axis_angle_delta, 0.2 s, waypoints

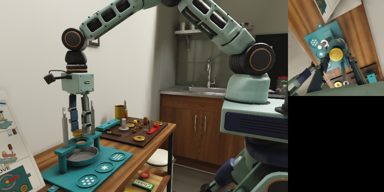R 522 326 135, -1 0 -100, 99 -15 -1, 50. Base. Camera 78 727 339, 45 -88 -17, -89 -46 1

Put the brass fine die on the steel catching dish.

position: 0.0 0.0 -1.1; rotation: 0.18 -0.98 0.11 0.2; gripper: 4.1
base: 0.0 0.0 0.0
